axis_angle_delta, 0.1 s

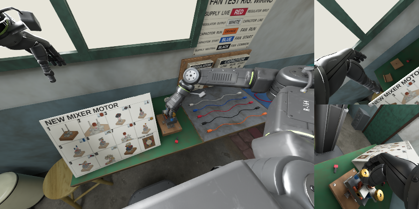R 406 -200 956, 0 0 -100, -33 95 0, 16, tips 9 26 104, 21 55 105, 4 54 105, -8 34 48, -18 34 44. L 499 177 1219, 0 0 -100, -100 0 0, 81, tips 13 10 103, 18 -89 104, 3 -90 105, -11 -90 102, -24 -88 86. Base. Camera 128 -24 1389, 63 -20 -75, -31 -95 0

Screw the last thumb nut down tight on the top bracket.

right position: 0.0 0.0 0.0; rotation: 0.00 0.00 -1.00 14.0; gripper: 0.0; thumb: 0.8 2.6 -1.1; index: -0.3 -1.5 -0.5; middle: 0.0 -1.4 -0.6; ring: -0.1 0.1 -0.1; little: 0.0 0.0 0.0
left position: 0.0 0.0 0.0
base: 0.0 0.0 0.0
